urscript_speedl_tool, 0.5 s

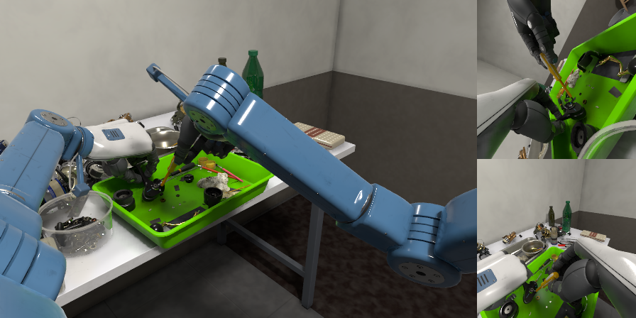R -119 353 736, -50 82 28, 42 -5 90, 0, tips 21 52 177, 33 80 178, 8 65 173, -14 61 80, -31 59 72. L -239 441 805, 1 84 54, -81 32 -48, 0, tips 24 -53 176, 25 -80 177, 9 -64 89, -14 -61 79, -31 -59 73. Camera 492, 0 44 90, 100 0 0

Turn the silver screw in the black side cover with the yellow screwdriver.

speedl(in_tool([0.000, -0.005, 0.003, -0.02, 0.00, 0.23]), a=5) # right
rq_move(255) # right
set_thumb([0.000, 0.000, 0.000]) # right
set_index([0.000, 0.000, 0.000]) # right
set_middle([0.000, 0.000, 0.000]) # right
set_ring([0.000, 0.000, 0.000]) # right
set_little([0.000, 0.000, 0.000]) # right
speedl(in_tool([0.001, 0.001, 0.000, 0.00, 0.00, 0.00]), a=5) # left
rq_move(255) # left
set_thumb([0.000, 0.000, 0.000]) # left
set_index([0.000, 0.000, 0.000]) # left
set_middle([0.000, 0.000, 0.000]) # left
set_ring([0.000, 0.000, 0.000]) # left
set_little([0.000, 0.000, 0.000]) # left
